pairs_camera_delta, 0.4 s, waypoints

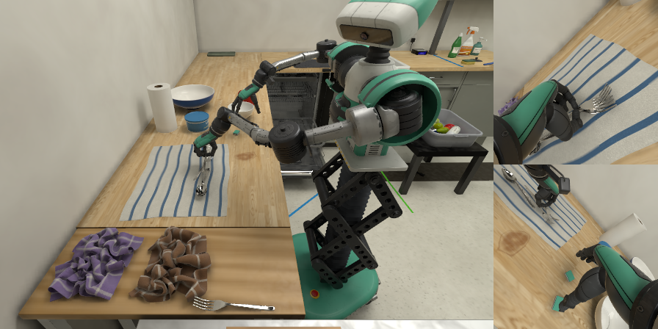R 1 -249 1262, 2 82 57, -97 16 -20, 96, tips 15 -12 123, 21 106 124, 4 106 125, -13 107 122, -28 104 102. L -174 -28 1110, 1 84 54, 100 -1 0, 0, tips 18 -37 106, 19 -53 108, 7 -44 65, -11 -42 58, -22 -41 52. Base. Camera 1557, -1 -82 -57

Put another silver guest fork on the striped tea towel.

R: position x=+0 y=+0 z=+0 | L: position x=+1 y=+0 z=+1 rotation rx=+0.3 ry=+0.0 rz=+0.1 thumb thumb_x=+0 thumb_y=-2 thumb_z=+0 index index_x=+0 index_y=+3 index_z=-2 middle middle_x=+0 middle_y=+0 middle_z=+2 ring ring_x=+0 ring_y=+0 ring_z=+1 little little_x=+1 little_y=+0 little_z=+1
